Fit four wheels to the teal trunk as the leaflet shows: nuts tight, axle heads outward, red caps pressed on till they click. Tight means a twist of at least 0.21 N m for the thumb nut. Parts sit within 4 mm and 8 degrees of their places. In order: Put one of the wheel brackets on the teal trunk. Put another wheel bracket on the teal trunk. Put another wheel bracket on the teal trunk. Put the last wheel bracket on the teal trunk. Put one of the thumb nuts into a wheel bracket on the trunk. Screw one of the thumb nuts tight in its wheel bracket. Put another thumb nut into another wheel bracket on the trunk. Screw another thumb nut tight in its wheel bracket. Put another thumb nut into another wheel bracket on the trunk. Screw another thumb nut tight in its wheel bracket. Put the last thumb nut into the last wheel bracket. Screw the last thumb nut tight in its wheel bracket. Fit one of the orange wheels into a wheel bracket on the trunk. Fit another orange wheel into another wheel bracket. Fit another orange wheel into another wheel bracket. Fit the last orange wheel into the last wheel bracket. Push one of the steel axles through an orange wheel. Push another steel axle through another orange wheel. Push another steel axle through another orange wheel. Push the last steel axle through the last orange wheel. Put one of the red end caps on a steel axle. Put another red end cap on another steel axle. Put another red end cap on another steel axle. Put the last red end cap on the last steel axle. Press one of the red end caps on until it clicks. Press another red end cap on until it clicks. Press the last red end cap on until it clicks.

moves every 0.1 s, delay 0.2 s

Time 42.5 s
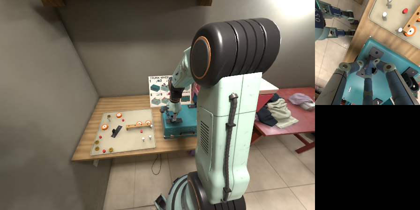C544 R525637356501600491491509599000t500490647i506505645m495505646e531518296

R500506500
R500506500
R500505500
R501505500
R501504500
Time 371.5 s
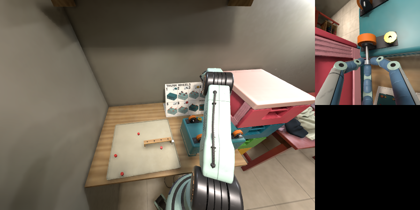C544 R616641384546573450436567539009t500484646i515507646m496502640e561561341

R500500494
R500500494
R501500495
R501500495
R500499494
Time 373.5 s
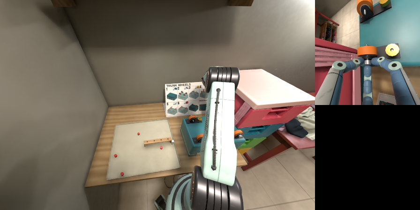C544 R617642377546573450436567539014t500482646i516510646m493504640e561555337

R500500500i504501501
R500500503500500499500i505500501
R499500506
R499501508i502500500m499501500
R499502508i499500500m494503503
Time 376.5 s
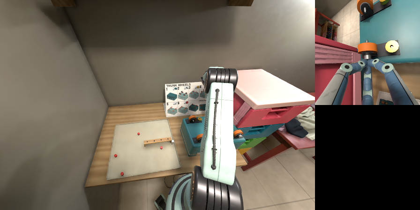C544 R617641379547573450437567539000t500493647i506504647m493504647e561556338

Rt500511494i486491490m515491490
Rt500512494i485491490
Rt500511494
Ri486492491
Rt500510494m514492491
R500497502t500508495i488494492m512494492
R499489507t500498497i498500496m502500496
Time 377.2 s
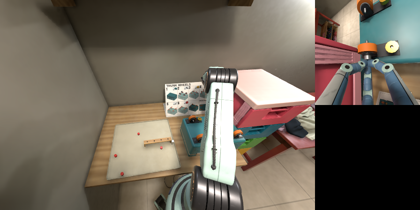C544 R617641379547573450437567539000t500494646i506504647m494504647e561556338

R495481508t500485499i511507499m489507499
R486476505502501500500t500481500i516510500m484510500
R475475501505503501500t500484502i515509502
R462476498508504501500
R453479496511506501500t500498501i503502501m497502501
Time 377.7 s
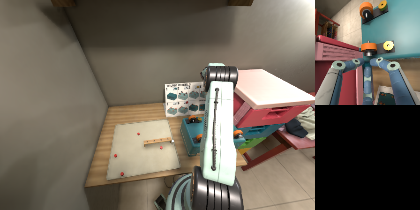C544 R614634381546573450437567540016t500482645i512508645m487508645e559554337

R450481496513507501500i501500500m499500500
R449483496514508502500t500501500
R448485495514509503500i500499500
R448488494515510503500i499499500m501499500
R447490494516511504500
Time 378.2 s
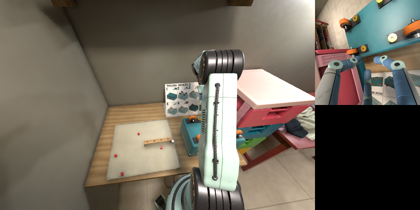C544 R586622380539585465442553562034t500475647i521513647m479513646e547537325

R447491494516512505500
R446493494516512505500
R447495494516512506500
R447497493517513507500
R448498493517513508500
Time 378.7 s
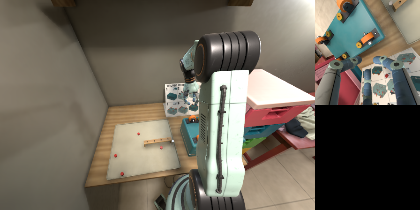C544 R559618377529594483453529584032t500476647i521512647m479512646e536524308

R447499493516512509500
R446500493515511509500
R447501493515510510500
R447502493515508510500
R447503493515506510500
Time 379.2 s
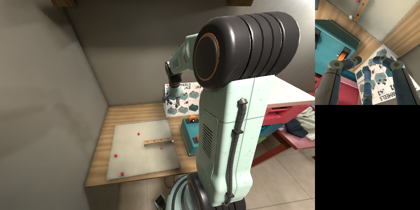C544 R526617373512599511475492596032t500476647i520512647m479512646e531516291

R446504493515502510500
R446504493514497509500
R447505493515491506500
R447505493516482501500
R448505493516473495500
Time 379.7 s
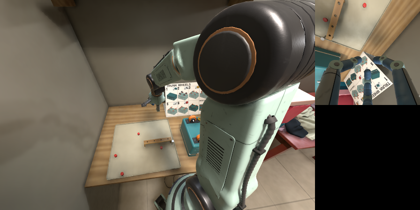C544 R496619370497593538482462591032t500476647i520512647m479512646e529513281

R451505493516465489500
R455505494516461484500
R458505495517461481500
R457505495518464480500
R452503494519470482500
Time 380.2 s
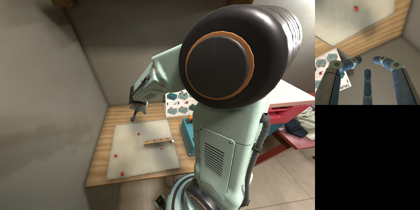C544 R469621366484580558430449550032t500476647i520512647m479512646e524514281

R449502494519477487500
R449501494516486495500
R456500495511493500500
R469499497507497502500
R481498499504500503500
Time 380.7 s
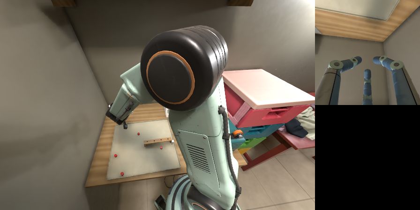C544 R442622363474564573407462500032t500476647i520512647m480512646e511519285

hold
hold
hold
R500500500
B499499500
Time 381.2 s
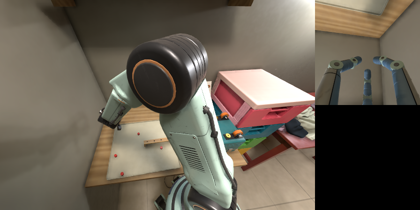C544 R435622363472559575409460497032t500476647i520512647m479512646e505522286

B495496500
B489491500
B483486500
B477482500
B472478501
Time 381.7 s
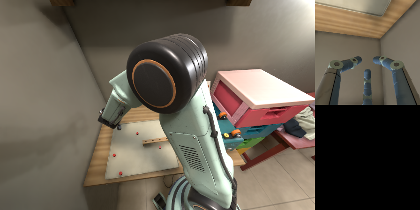C544 R435622363472559575408460497032t500476647i520512647m479512646e505522286

B468474501
B464471500
B460468500
B458466500
B456465501
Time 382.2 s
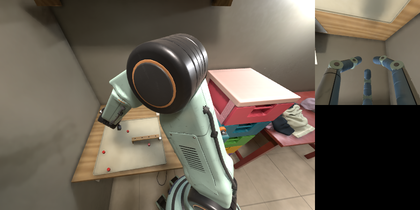C544 R435622363472559575408460497032t500476647i520512647m479512646e503522287

B455464501
B455463500
B456464500
B457466501
B459467501
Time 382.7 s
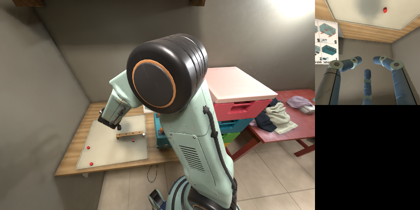C544 R435621363472559575409460497032t500476647i520512647m479512646e502522287

B461469500
B465472500
B469475500
B475480500
B480484500
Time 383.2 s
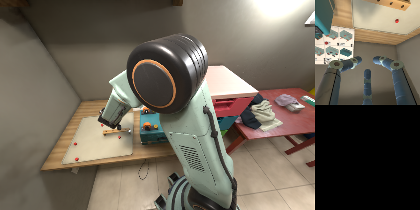C544 R435621363471559575409459497032t500476647i520512647m479512646e502522287

B486488501
B491493501
hold
hold
hold
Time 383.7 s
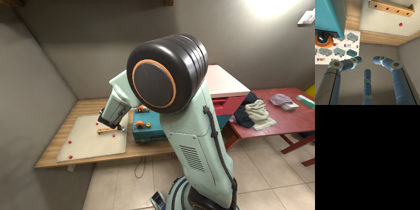C544 R435621363471559575409459497032t500476647i520512647m479512646e504522286

hold
hold
hold
hold
R500501500
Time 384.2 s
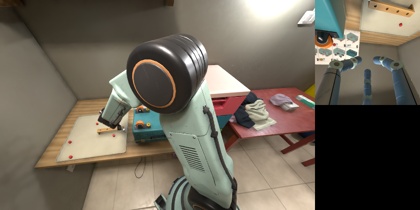C544 R435622363472559575409460497032t500476647i520512647m479512646e505522286

R501506497
R501513493500499499500
R500526491500500500500
R501538491500502502500
R500544492499503503500
R500547494
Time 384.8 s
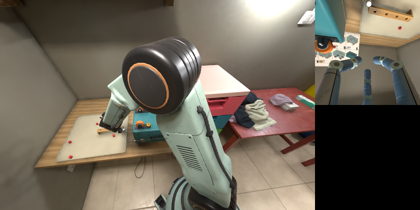C544 R435628360472559575408460497032t500476647i520512647m479512646e502524288

R501548496
R501548498501499500500
R500543499501499499500
R499539500501498498500
R499529503
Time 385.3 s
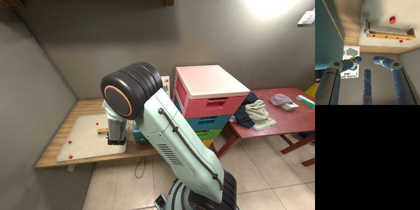C544 R436653357472559576409458499032t500476647i520512647m479512646e486538295

R499519504
R499509503
hold
hold
hold
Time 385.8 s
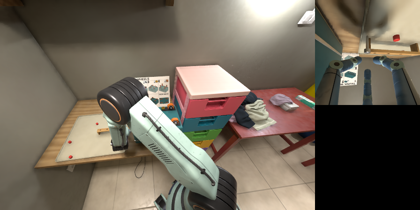C544 R435668359472559576409459497032t500476647i520512647m479512646e478549300

hold
R500505502500500499500
R499511504
R498512505
R499511505
R499509504
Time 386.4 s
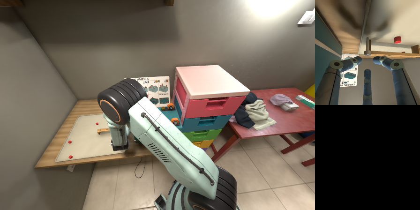C544 R435670360472559576408460497032t500476647i520512647m479512646e477551301

R499508503
R499504502
hold
hold
Rt500505500i496497500m504497500
